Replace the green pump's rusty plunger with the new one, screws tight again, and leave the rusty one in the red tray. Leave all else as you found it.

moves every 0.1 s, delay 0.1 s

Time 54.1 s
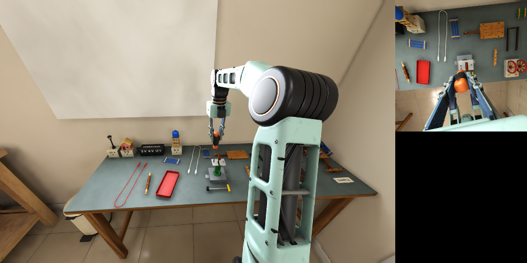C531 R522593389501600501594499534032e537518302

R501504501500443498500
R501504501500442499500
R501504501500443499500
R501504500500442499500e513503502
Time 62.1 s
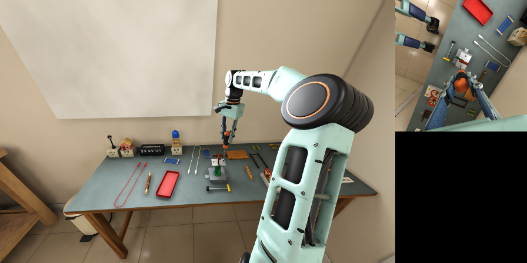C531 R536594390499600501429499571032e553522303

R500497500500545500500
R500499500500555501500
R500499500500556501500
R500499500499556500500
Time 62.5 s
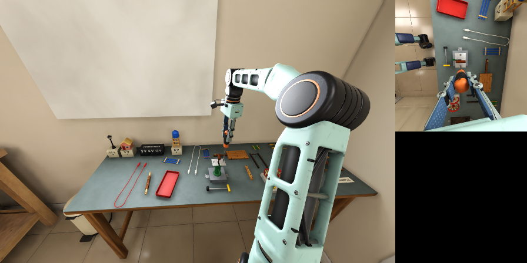C531 R536593390499600501478498598032e549520302

R500499500499555500500
R500500500500556500500
R500500500500556500500e494499500
R500500500500555501500
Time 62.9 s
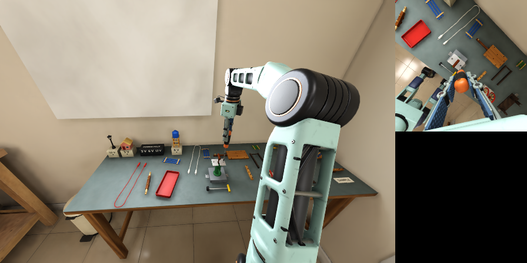C531 R536593390501600501560499580032e544519302

R501500500500556501500
R500500500500556501500
R499500500500556500500
R500500500499556500500
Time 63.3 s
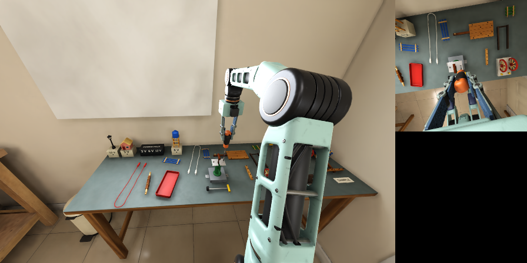C531 R537593390501600500600499508032e541519303

R500499500500556501500
R500500500500556501500
R500500499500556500500
R500500500500556500500
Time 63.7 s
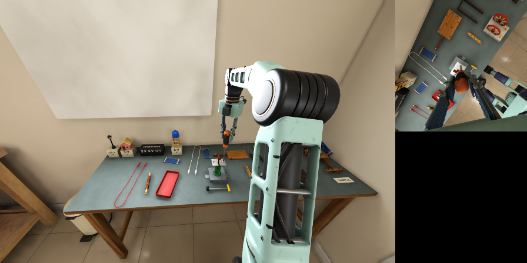C531 R536593390500600499571499430032e537519303

R500499500500556500500
R500499500500556501500e497500501
R500500500500555501500
R500500500500556501500
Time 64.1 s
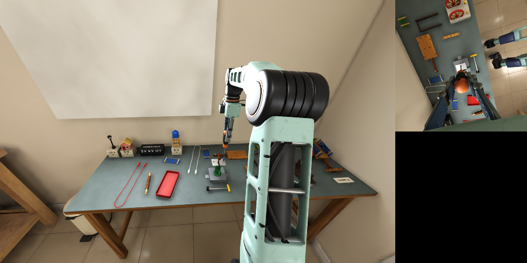C531 R536593390500600499494499400032e534519303

R499500500500552500500
R500504500500533500500
R500508500500508500500
R500506500500478500500
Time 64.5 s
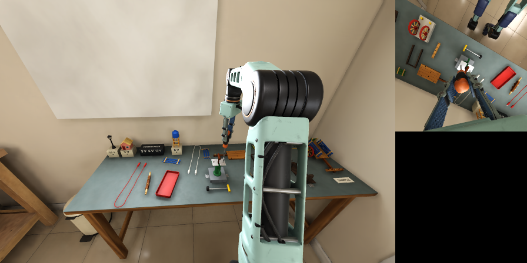C531 R536594390499600499431499428032e532518303

R500504500500455499500
R500504500500445499500
R501504500500443499500
R501504500500443499500
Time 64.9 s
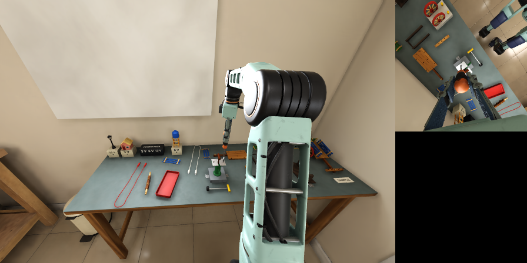C531 R536594391500600499478499403032e533518303

R501504500499443499500e511502501
R501504501499443499500
R502504500500443500500
R501504500500442499500
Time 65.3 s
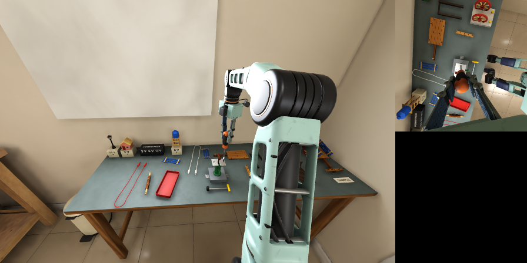C531 R536594391501600499559499419032e537519304

R501504500500442499500
R501504501500443499500
R501504500500443499500
R501504500500442499500
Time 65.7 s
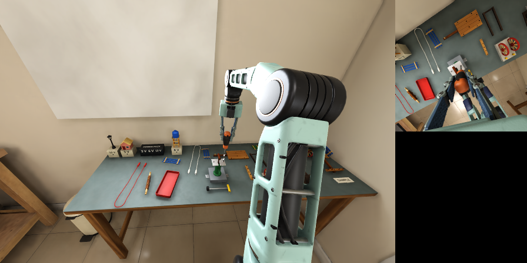C531 R536594391501600500600499492032e540519303

R501504500500442499500
R501504501500443499500e513502500
R501504501500443499500
R501504501500443499500
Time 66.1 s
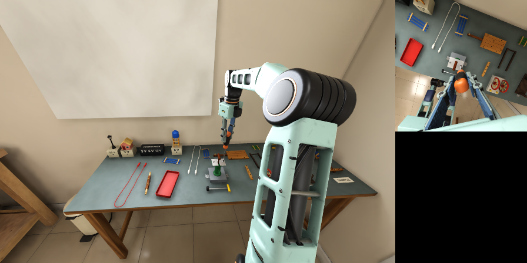C531 R536594391501600501571499570032e544519303

R501504500500443500500
R501504500501443500500
R501504500501442500500
R500504501500442499500
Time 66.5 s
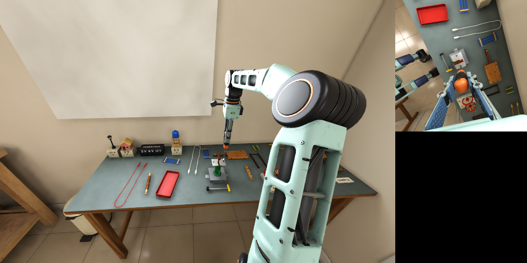C531 R536594390500600501494499600032e548520303

R500504501500446499500e515507504
R500504501500467500500e511505502
R501504500500488501500
hold
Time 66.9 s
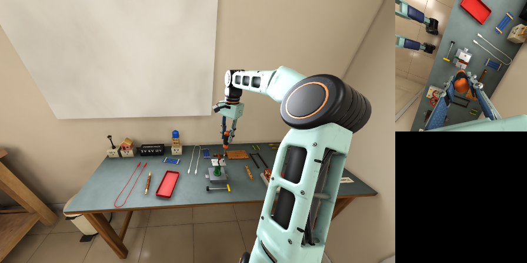C531 R536594391500600501431499572032e553522304

hold
R500500501
R500496501500504500500
R500495500500523500500
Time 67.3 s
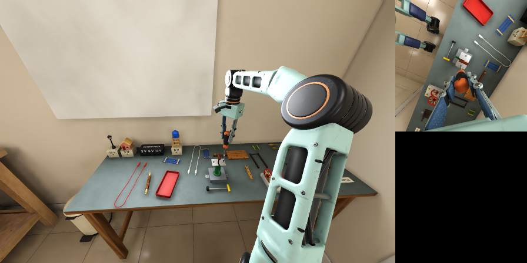C531 R536594390499600501429499571032e553522304

R500497499500544500500
R500499500500554500500
R500500500500556500500
R500500500500557501500
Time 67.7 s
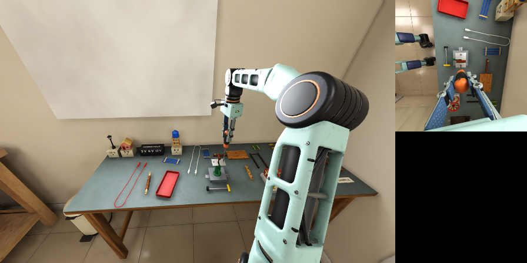C531 R536593390500600501478499597032e549521303

R500499500500556501500
R500499500500556500500
R500500500500556500500
R500500500500556501500e495500502
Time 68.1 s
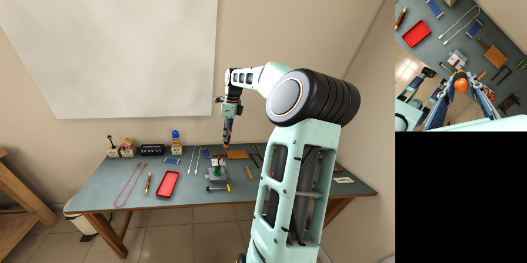C531 R536593390501600501559499580032e544519302

R500500500500557501500
R500500500499556501500
R499499500499556500500
R500500500500557500500
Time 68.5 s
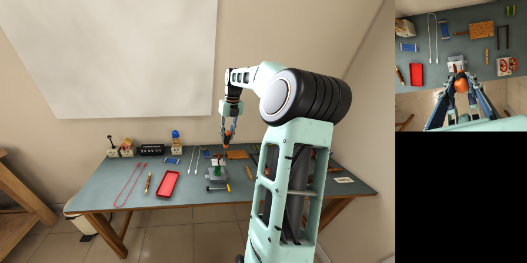C531 R536593390501600500600499509032e541519303

R500500500500556500500
R500500500500555501500
R501500500500556501500
R500500499500556500500
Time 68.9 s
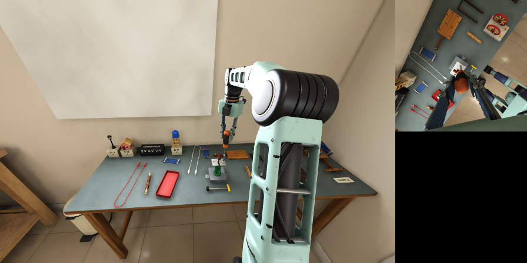C531 R536593391500600499571499430032e537519303

R500499500500556500500
R500499501500557500500e496499500
R500500500500556501500
R500500499500556501500
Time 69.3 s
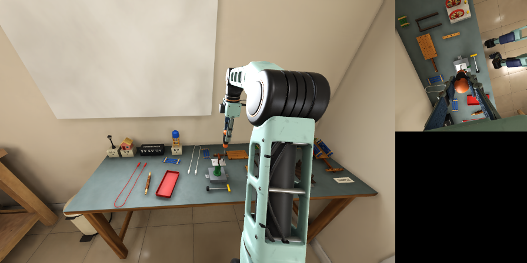C531 R536593391500600499494499400032e535519303

R499500500500552500500
R500504500500532500500
R501508500500507500500
R500506500500478500500
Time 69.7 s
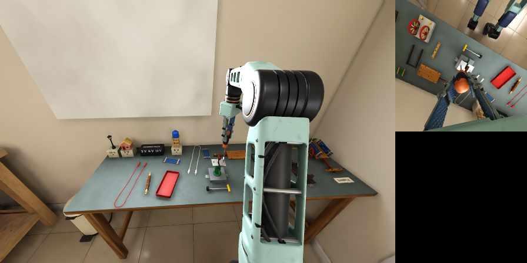C531 R536594390499600499431499428032e532518303

R500505500500455499500
R500505500500445499500
R501505500500443500500
R501504500500443499500
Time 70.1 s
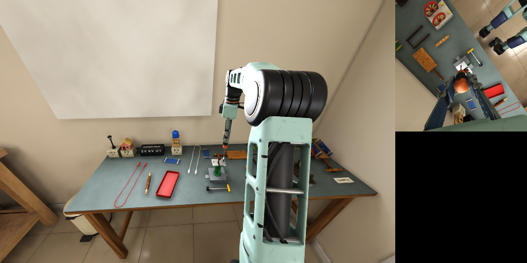C531 R536594391499600500478499402032e534518303

R500504501500443499500e510502501
R500504501500443499500
R501504500500442499500
R501504500500443499500
